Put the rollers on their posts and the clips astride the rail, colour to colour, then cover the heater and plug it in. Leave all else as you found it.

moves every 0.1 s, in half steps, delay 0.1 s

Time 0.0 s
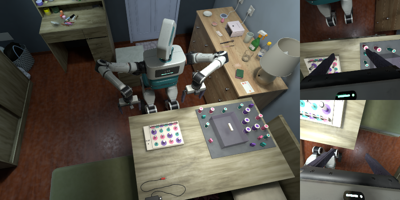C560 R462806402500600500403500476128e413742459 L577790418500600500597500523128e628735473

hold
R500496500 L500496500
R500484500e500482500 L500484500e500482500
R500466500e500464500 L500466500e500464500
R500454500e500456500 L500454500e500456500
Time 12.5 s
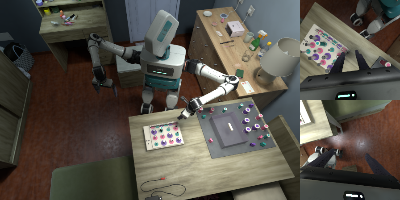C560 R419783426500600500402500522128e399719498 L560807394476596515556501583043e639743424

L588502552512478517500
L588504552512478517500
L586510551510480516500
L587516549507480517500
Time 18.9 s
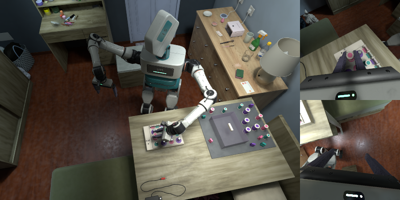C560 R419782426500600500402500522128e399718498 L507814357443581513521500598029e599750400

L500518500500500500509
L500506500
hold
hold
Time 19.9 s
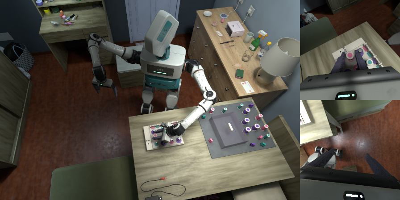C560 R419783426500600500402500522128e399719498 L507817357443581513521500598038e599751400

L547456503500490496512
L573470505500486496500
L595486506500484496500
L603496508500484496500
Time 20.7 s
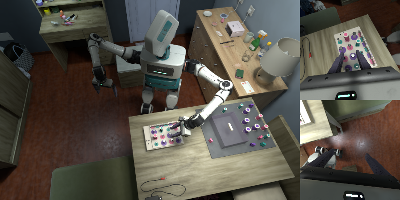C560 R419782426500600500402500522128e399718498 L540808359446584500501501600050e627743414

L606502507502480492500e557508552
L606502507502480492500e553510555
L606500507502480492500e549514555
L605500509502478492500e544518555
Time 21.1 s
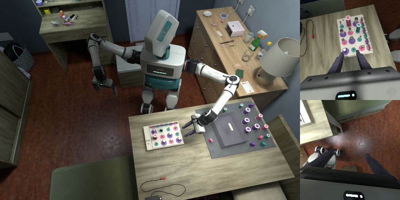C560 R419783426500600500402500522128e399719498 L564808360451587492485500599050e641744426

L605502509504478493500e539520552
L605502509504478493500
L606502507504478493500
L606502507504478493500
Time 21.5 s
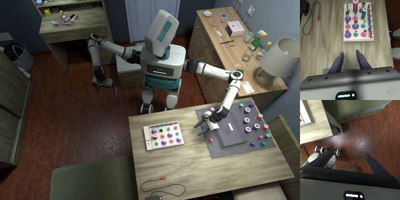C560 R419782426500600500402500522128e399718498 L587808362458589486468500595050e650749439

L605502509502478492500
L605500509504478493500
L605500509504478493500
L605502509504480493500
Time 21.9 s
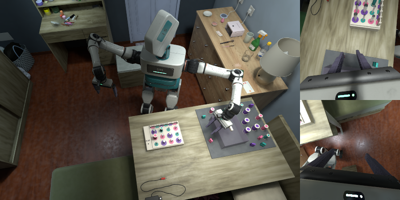C560 R419782426500600500402500522128e399718498 L611808364465592481452500588050e655756448

L605502509505480494500
L605502509505478494500
L605502509505478494500
L607502510505480494500
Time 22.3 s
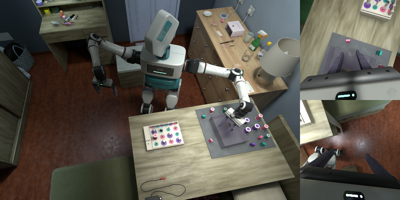C560 R419783426500600500402500522128e399718498 L635809366472594479438499579050e657760454

L607504510504480493500
L604508511504480493500
L604510511505480494500
L603514508505482494500
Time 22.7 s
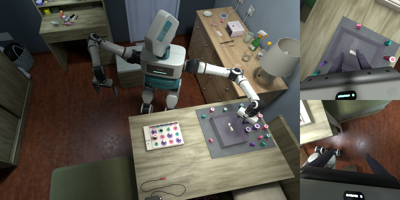C560 R419782426500600500402500522128e399718498 L659809368479595478427500568050e657760455

L600518509504482495500
L591528509504484495500
L579536507503486495500
L550538502502490496500
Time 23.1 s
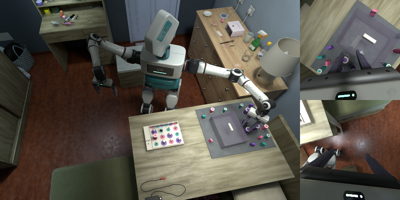C560 R419782426500600500402500522128e399718498 L681814370484597479418499558050e656758450

L522534500
L508520497
hold
hold
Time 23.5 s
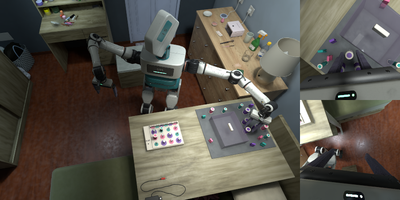C560 R419782426500600500402500522128e399718498 L688821371486597480416499554050e654757446

hold
hold
L505514503
L512526503
L510534503
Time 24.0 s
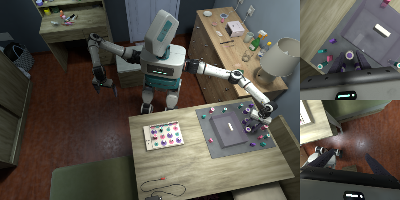C560 R419783426500600500402500522128e399718498 L688822371487597479416500554050e654758446

L503532499501500498479
L500522500
L500512500
hold
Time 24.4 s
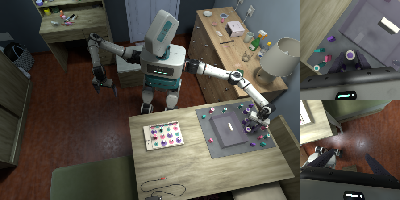C560 R419782426500600500402500522128e399718498 L689828371487597480416500554050e654759445

hold
hold
hold
hold
L500480500500500500490
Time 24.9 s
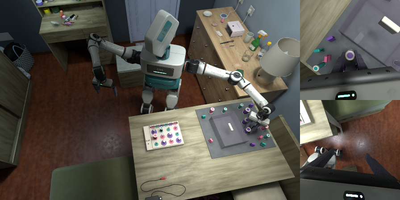C560 R419782426500600500402500522128e399718498 L689829371487597480416500554036e654759445

L498456499
L489430499
L479412498
L462408495
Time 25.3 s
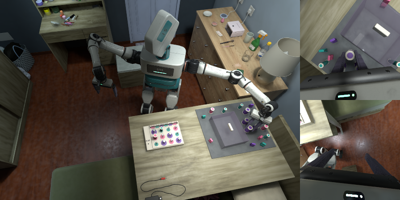C560 R419782426500600500402500522128e399718498 L688817371487597480416500554036e654757446

L446416492
L430430488
L416442486499500502500
L407456486
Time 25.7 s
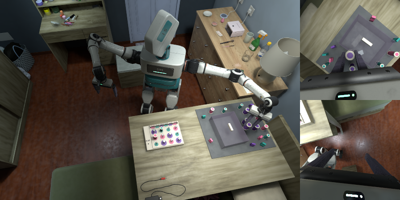C560 R419782426500600500402500522128e399718498 L675800369488597480416501554036e655756449

L402468486
L400478482
L397486483
L397492483
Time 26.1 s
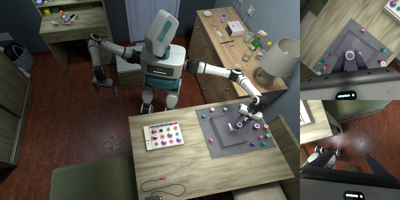C560 R419782426500600500402500522128e399718498 L653793365488597479416501554036e655756449

L397496483
L397500483e489478481
L397500483e487474476
L397498483e484476470
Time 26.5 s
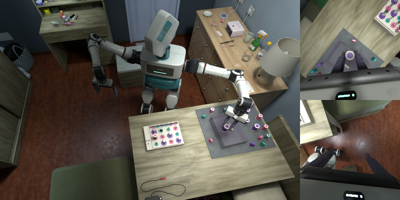C560 R419783426500600500402500522128e399718498 L630792362488597479416501554036e654753445

L397502483e480480464
L398500481
L399500484
L399500484500500500500
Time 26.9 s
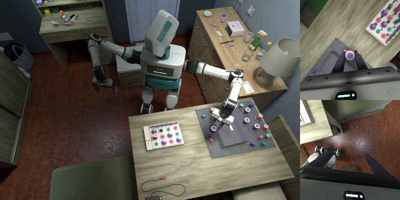C560 R419782426500600500402500522128e399718498 L606792358487597480416500554036e649747437

L397498483
L397500483
L397500483e450470451
L398500481
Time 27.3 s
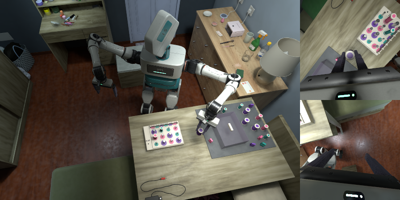C560 R419782426500600500402500522128e399718498 L583793355488597480416500554036e640742426

L400500482
L397502483
L397502483
L397506483
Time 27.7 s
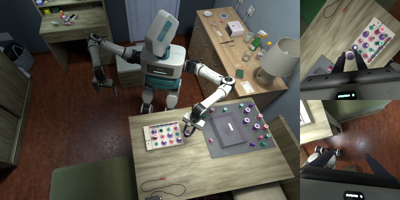C560 R419783426500600500402500522128e399718498 L560793351488597480416500554036e626737415

L399512484e424486463
L401518483
L404524482
L414536485
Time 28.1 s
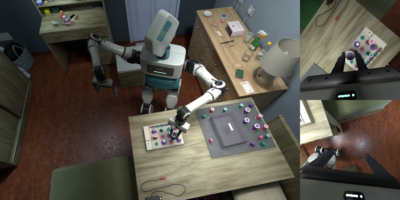C560 R419782426500600500402500522128e399718498 L540795348488597480416500554036e608734406

L430546488
L459544493
L484536497
L496520498
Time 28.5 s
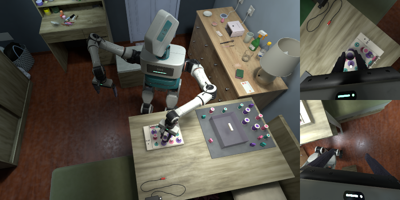C560 R419783426500600500402500522128e399718498 L525805345487597480416500554036e595738401

hold
L502500501
hold
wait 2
L499512502
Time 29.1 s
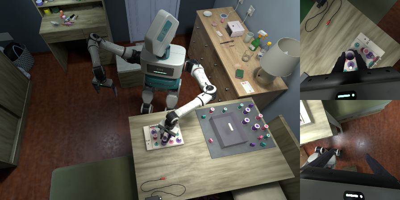C560 R419782426500600500402500522128e399718498 L525807345487597480416500554036e595739401

L501526503
L501540503
L499548502
L500544500
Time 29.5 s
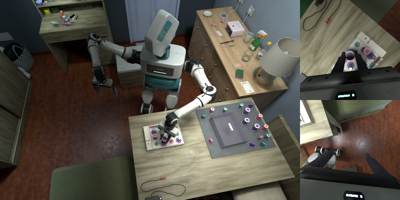C560 R419782426500600500402500522128e399718498 L525812346487597480416500554036e596741401

L500532500500500500510
L500518500500500500509
hold
L500500500
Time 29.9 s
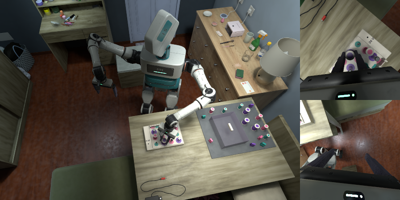C560 R419782426500600500402500522128e399718498 L525820346487597480416500554036e596745400

hold
hold
hold
hold
L500480500
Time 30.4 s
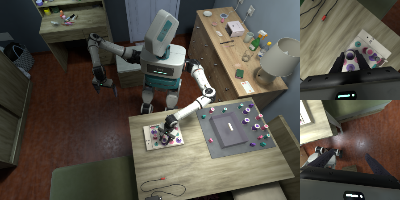C560 R419782426500600500402500522128e399718498 L525820346487597480416500554045e596745400

L504458502
L522446515499502502500
L541448529497506501497e556468523
L567464541497510501500e580476532
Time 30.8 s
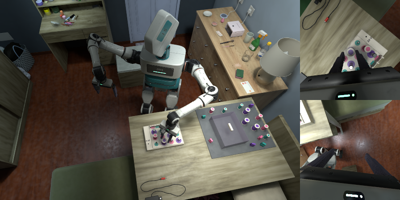C560 R419783426500600500402500522128e399718498 L528811348486597479416500555045e599741401

L583482554499512502500
L587494558498512504500
L589498559496512503500
L589500559497512501500
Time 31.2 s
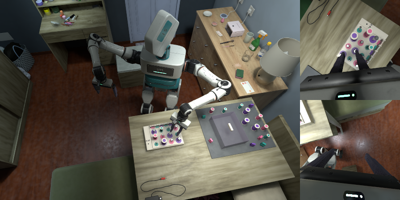C560 R419782426500600500402500522128e399718498 L546807359482596477421500562042e620739410

L588502561499514502500
L588502561498514504500
L590500562498514504500
L590500562498514504500
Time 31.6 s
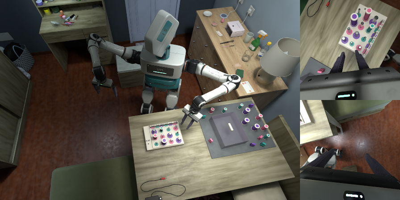C560 R419782426500600500402500522128e399718498 L566807373477594476428500569042e642746427

L589500559498514504500
L588502561499514502500
L587502563499514502500
L590502562498514504500
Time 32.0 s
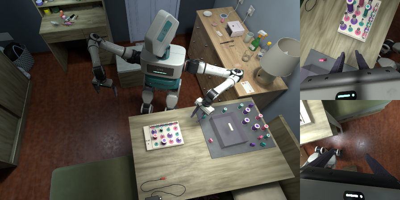C560 R419782426500600500402500522128e399718498 L585807386472593477436500577042e656758450

L590504562498514504500e513570611
L590508562498514504500e499568602
L587510563498514504500e488566594
L587516563499512502500
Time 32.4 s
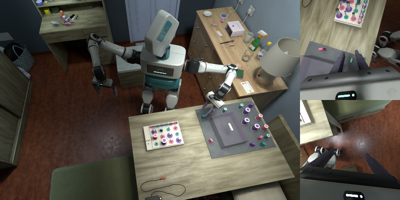C560 R419782426500600500402500522128e399719498 L605808400466591477444500583042e659773475

L586524562499512502500
L579536556501512503500
L567544546501510503500
L541546529500506500500e486500542
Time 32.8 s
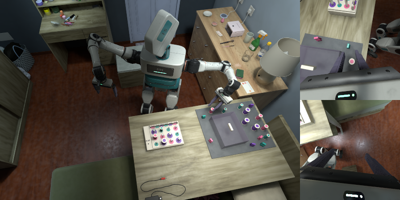C560 R419782426500600500402500522128e399718498 L622814412462590479452500588042e654783494

L518540513e493492528
L506522505
hold
L501502498
